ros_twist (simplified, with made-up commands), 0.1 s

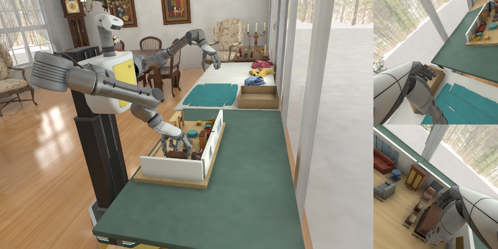R 481 -342 71, 1 -1 -100, 100 0 1, 70, tips 12 8 134, 26 94 135, 7 94 135, -11 46 60. L 473 540 236, 0 0 -100, -87 50 0, 104, tips 9 10 133, 25 -112 135, 7 -113 135, -11 -113 131. Base. Camera 785 -1186 596, -26 88 -41, 97 25 -8

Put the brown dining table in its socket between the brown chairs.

right_twist: {linear: {x: 0.001, y: 0.002, z: -0.006}, angular: {x: 0.00, y: 0.00, z: 0.00}}
right_gripper: {position: 0.055}
right_thumb: {thumb_x: 0.000, thumb_y: 0.000, thumb_z: 0.000}
right_index: {index_x: 0.000, index_y: 0.000, index_z: 0.000}
right_middle: {middle_x: 0.000, middle_y: 0.000, middle_z: 0.000}
right_ring: {ring_x: 0.000, ring_y: 0.000, ring_z: 0.000}
left_twist: {linear: {x: 0.004, y: 0.003, z: -0.003}, angular: {x: 0.00, y: 0.00, z: 0.00}}
left_gripper: {position: 0.104}
left_thumb: {thumb_x: 0.000, thumb_y: 0.000, thumb_z: 0.000}
left_index: {index_x: 0.000, index_y: 0.000, index_z: 0.000}
left_middle: {middle_x: 0.000, middle_y: 0.000, middle_z: 0.000}
left_ring: {ring_x: 0.000, ring_y: 0.000, ring_z: 0.000}
cmd_vel: {linear: {x: 0.000, y: 0.000}, angular: {z: 0.00}}
